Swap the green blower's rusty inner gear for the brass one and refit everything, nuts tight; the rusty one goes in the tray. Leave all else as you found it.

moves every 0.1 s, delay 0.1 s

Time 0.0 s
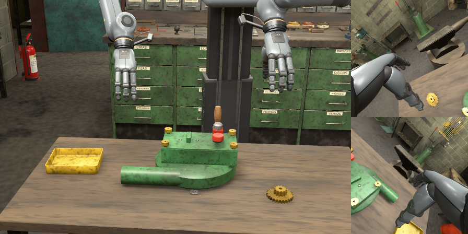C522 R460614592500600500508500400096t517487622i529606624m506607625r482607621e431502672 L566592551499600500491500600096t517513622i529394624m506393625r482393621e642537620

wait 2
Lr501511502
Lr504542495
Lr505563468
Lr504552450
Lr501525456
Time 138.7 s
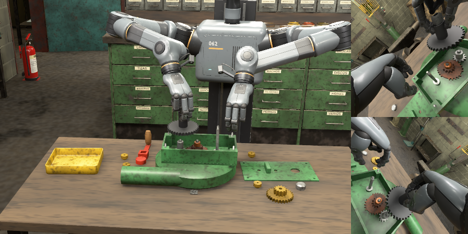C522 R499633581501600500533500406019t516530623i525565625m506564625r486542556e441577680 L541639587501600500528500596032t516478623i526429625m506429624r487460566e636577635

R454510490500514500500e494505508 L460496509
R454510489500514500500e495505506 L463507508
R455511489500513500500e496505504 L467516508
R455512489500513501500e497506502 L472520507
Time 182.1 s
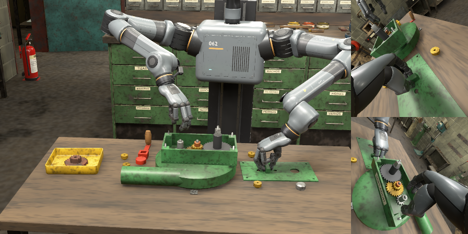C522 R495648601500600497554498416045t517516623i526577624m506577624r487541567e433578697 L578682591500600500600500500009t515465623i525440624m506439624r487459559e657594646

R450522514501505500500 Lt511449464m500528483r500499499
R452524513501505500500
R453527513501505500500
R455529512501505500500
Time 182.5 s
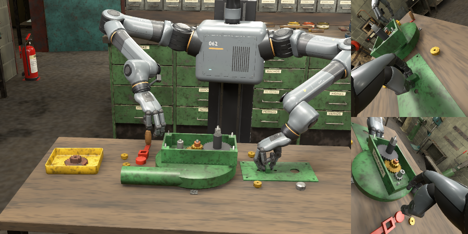C522 R474658607500600498548499412045t517516623i526577624m506577624r487541567e430580708 L578682591500600500600500500009t515465623i525440624m506439624r487458557e657594646

R457529512501504500500e499501509
R460527511501504500500
R468521509501503500500
R476516507501503500500
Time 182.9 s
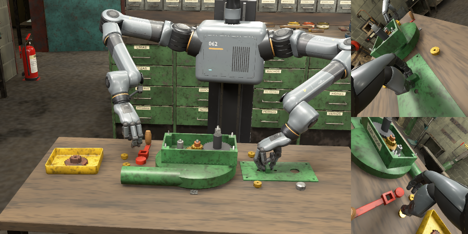C522 R455670611501600500542500409045t517516623i526577624m506577624r487541567e429582711 L578682591500600500600500500009t515465623i525440624m506439624r487458557e657594646

R487508503
hold
hold
hold
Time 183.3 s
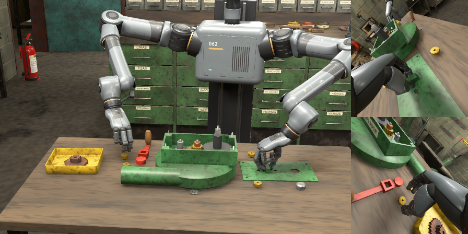C522 R451673612501600500541500409045t517516623i526577624m506577624r487541567e429582712 L578682591500600500600500500009t515465623i525440624m506439624r487458557e657594646

Lt512449464r500499499
hold
R500500500
hold
R500500500
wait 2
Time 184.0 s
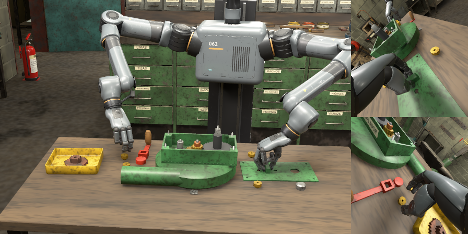C522 R451673612500600500541500409045t517516623i526577624m506577624r487541567e429582712 L578682591500600500600500500009t516465623i525440624m506439624r486457556e657594646

R500505500t500501500 L500497500500500498500
R500511500t501511499i500495500m500495499r500500499 L500494500500500496500
R499515501t500502500i500498500m500498500r500499500 L499491500499500495500
R499516501t501509499i500496500m500495499 L499490500499500495500
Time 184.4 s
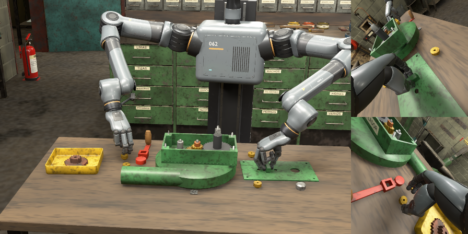C522 R451677612500600501541500409036t517522623i526574624m506574624r487540566e429583710 L578680591505600500600495500009t516465623i525440624m506440624r486457556e656593645

R500513501t500497501i500501501m500501501r500500501 L499484500
R500510501 L499475501500500498500e500486502
R500507500i500501500 L500464500
R500506501 L500455501
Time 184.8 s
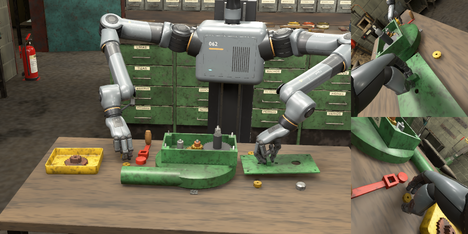C522 R451682612500600500541500409039t517520624i526575625m506575625r487540567e429585708 L578670591508600499600492500009t516465623i525440624m506440624r486457556e657588646

R500503501 L499450501
L498449501
L495450500e499483504
L489452500e495484500
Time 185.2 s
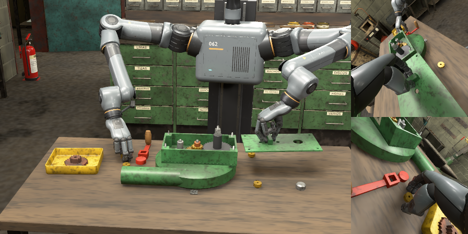C522 R451683612500600500541500409040t517519624i526575625m506575625r487540567e429586708 L577649591508600499600492500009t516465623i525440624m506440624r486457556e658581650

L475459501e488488492
L463469502501501500500e480492484
L456477501500502500500t513449464i498528485e474493480
L453484501e471495479
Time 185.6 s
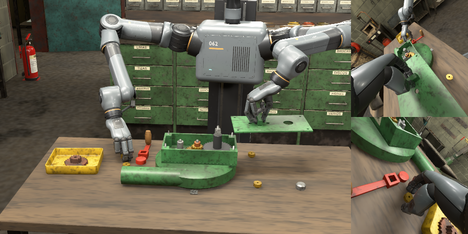C522 R451683612500600500541500409040t517519624i526575625m506575625r487540567e429585708 L562635591507600500600493498009t517465623i525440624m506440624r486457556e651577644

L451489502500501500500e468496479
L451493502500501500500i498529485m500525485e465497480
L451496502499501500500e464498482
L451498502499502500500t507448463m500522486e462500483
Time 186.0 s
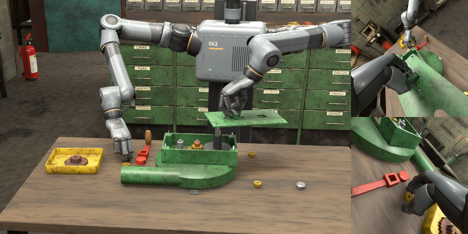C522 R451683612500600500541500409040t517519624i526575625m506575625r487540567e429585708 L541632591507600499600493497009t521466623i525439624m506443623r486457556e636576635

L451498502e460501485
L450498502500501500500e458501488
L452498502500501500500e457502490
L455498502499501500500e459502493
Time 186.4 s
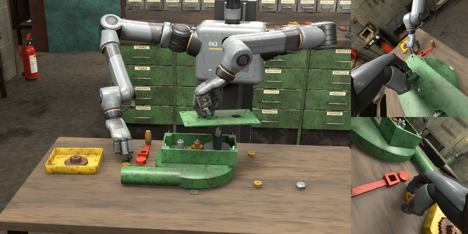C522 R450683612500600500541500409040t517519624i526575625m506575625r487540567e429585708 L519633592508600500600492494009t521466623i525439624m506443623r486457556e618577629

L467503501499501500500e469503496
L480508501t506448463e480504498
L492505500
L499500500
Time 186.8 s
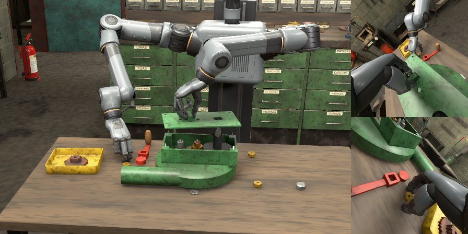C522 R450683612500600500541500409040t517519624i526575625m506575625r487540567e429586708 L508635592508600499599492494009t519466623i525440624m506442624r486457556e608578628

hold
hold
Rt500504500i500497500m500497500
Rt500509500i499492500m500491500
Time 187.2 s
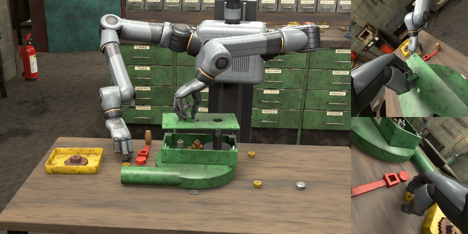C522 R451683612500600500541500409038t517520624i526574625m506575625r487540567e429585708 L509635592507600499600493494009t518466623i525440624m506441624r486457556e609578628

Rt500513500i499488500m500488500
Rt500511500i499488500m500488500
Rt500508498i500497499m500496498r500500499 L500498501
Rt502520492i499492496m500493495r500500497
